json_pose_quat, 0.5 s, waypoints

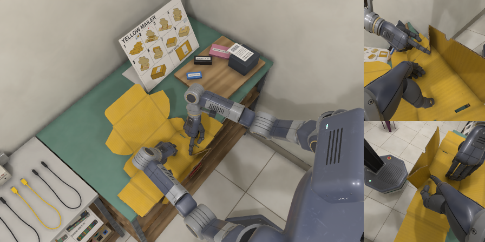R 509 -170 818, -28 -40 -87, -1 91 -41, 0, tips 39 83 86, 32 146 93, 5 40 64, -10 38 59, -21 38 54. L 561 19 797, 9 -1 -100, 3 100 -1, 71, tips 14 -3 124, 20 -89 125, 4 -89 125, -13 -90 122, -27 -91 108. Base. Camera 148 424 2039, 33 -41 -85, -78 -63 0
{"right": {"position": [0.509, -0.170, 0.818], "rotation": [0.140, -0.025, -0.968, 0.209], "gripper": 0.000, "thumb": [0.039, 0.083, 0.086], "index": [0.032, 0.146, 0.093], "middle": [0.005, 0.040, 0.064], "ring": [-0.010, 0.038, 0.059], "little": [-0.021, 0.038, 0.054]}, "left": {"position": [0.561, 0.019, 0.797], "rotation": [0.044, 0.015, 0.999, -0.004], "gripper": 0.071, "thumb": [0.014, -0.003, 0.124], "index": [0.020, -0.089, 0.125], "middle": [0.004, -0.089, 0.125], "ring": [-0.013, -0.090, 0.122], "little": [-0.027, -0.091, 0.108]}, "base": [0.000, 0.000, 0.000]}

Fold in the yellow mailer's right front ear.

{"right": {"position": [0.517, -0.175, 0.828], "rotation": [0.141, -0.018, -0.966, 0.216], "index": [0.023, 0.134, 0.107], "little": [-0.021, 0.038, 0.055]}, "left": {"position": [0.557, 0.020, 0.782], "rotation": [0.037, 0.018, 0.999, 0.001], "gripper": 0.068, "thumb": [0.015, -0.006, 0.125], "index": [0.021, -0.088, 0.125], "ring": [-0.013, -0.091, 0.122], "little": [-0.027, -0.092, 0.109]}}
